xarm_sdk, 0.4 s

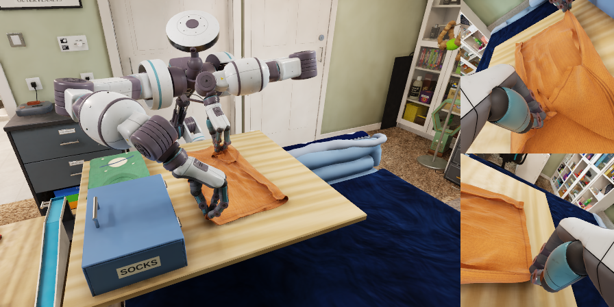R 906 -326 915, 1 -1 -100, 58 81 0, 0, tips 19 49 153, 28 61 154, 7 63 153. L 569 -110 907, -6 -1 -100, -100 -8 6, 0, tips 19 -53 154, 30 -62 155, 6 -64 155. Base. Camera 1467 -595 1407, -76 46 -46, 53 85 -2
right.set_servo_cartesian([905.6, -325.8, 914.5, 179.9, 0.6, 144.3])
right.set_gripper_position(0)
right.move_thumb(19.3, 48.5, 153.1)
right.move_index(28.1, 61.5, 154.4)
right.move_middle(6.6, 63.2, 153.3)
left.set_servo_cartesian([568.8, -110.1, 907.4, 176.5, -0.3, -85.5])
left.set_gripper_position(0)
left.move_thumb(19.2, -52.7, 153.7)
left.move_index(29.6, -61.7, 154.6)
left.move_middle(5.7, -63.8, 154.6)
base.move(0.0, 0.0, 0.0)

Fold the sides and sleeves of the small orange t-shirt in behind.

right.set_servo_cartesian([906.3, -323.3, 918.2, 179.9, 0.6, 144.8])
right.move_thumb(24.8, 77.1, 140.9)
right.move_index(28.8, 42.2, 145.8)
right.move_middle(6.9, 56.0, 150.1)
left.set_servo_cartesian([568.4, -108.7, 910.4, 176.5, -0.3, -85.5])
left.set_gripper_position(3)
left.move_thumb(24.6, -83.2, 140.5)
left.move_index(28.2, -42.1, 146.1)
left.move_middle(6.5, -53.9, 149.0)
